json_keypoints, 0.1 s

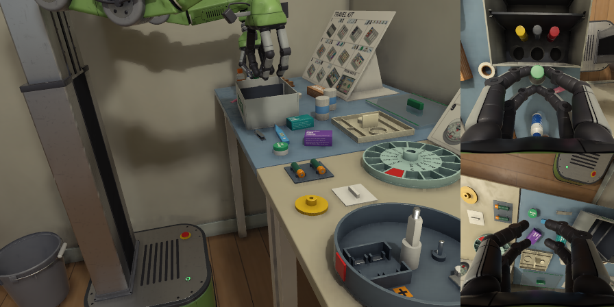R 432 -338 999, 0 0 -100, -22 97 0, 24, tips 18 -20 147, 18 20 147, -18 20 147, -18 -19 146. L 498 104 900, -1 -25 -97, -100 8 -1, 16, tips 19 16 146, 18 -16 146, -18 -6 147, -18 4 146. Base. Camera 246 -1069 1147, 10 91 -41, 98 -16 -11
{"right": {"points": [431.9, -338.1, 1118.7, 437.3, -359.3, 998.6, 427.5, -316.2, 998.7], "thumb": [18.4, -20.2, 146.7], "index": [18.4, 20.0, 146.6], "middle": [-18.4, 20.0, 146.6], "ring": [-18.4, -19.3, 146.4]}, "left": {"points": [498.7, 133.4, 1016.2, 479.7, 105.4, 899.7, 515.9, 102.5, 900.1], "thumb": [18.6, 16.1, 145.8], "index": [18.4, -16.2, 145.9], "middle": [-18.4, -6.3, 146.5], "ring": [-18.4, 4.4, 146.4]}, "base": [0.0, 0.0, 0.000]}

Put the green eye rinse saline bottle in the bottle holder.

{"right": {"points": [432.7, -339.3, 1117.9, 437.9, -360.4, 997.8, 427.9, -316.9, 998.0], "thumb": [18.4, -20.7, 146.2], "index": [18.4, 20.3, 146.7], "middle": [-18.4, 20.3, 146.7], "ring": [-18.4, -19.6, 146.5]}, "left": {"points": [497.8, 130.6, 999.7, 485.4, 102.3, 883.2, 507.0, 100.6, 883.3], "thumb": [18.6, 6.0, 142.2], "index": [18.4, -1.2, 140.3], "middle": [-18.4, 9.9, 138.3], "ring": [-18.4, -12.6, 137.7]}, "base": [0.0, 0.2, 0.000]}
